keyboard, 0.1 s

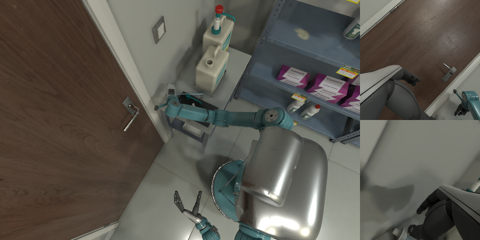R -128 1008 561, -16 91 38, 7 -38 92, 17, tips 15 24 124, 15 69 125, 7 44 75. L -20 1010 -11, -1 -7 100, 99 12 2, 96, tips 15 12 123, 21 -106 124, 4 -106 125. Base. Camera 1131, -6 93 35, 100 6 0

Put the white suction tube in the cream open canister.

R> a1 f12 w4 i1 l3
